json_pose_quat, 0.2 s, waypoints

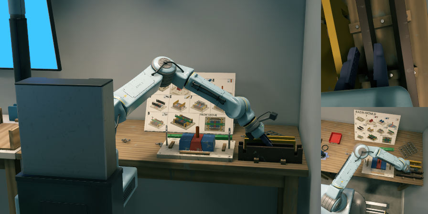R 407 -583 56, 0 -66 -75, -100 0 -1, 24. Base. Camera -1351 -539 631, 95 21 -24, 21 -98 -2
{"arm": {"position": [0.407, -0.583, 0.056], "rotation": [0.248, 0.660, -0.663, 0.251], "gripper": 0.024}, "base": [0.000, 0.000, 0.000]}

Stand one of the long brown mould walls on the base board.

{"arm": {"position": [0.408, -0.583, 0.056], "gripper": 0.000}}
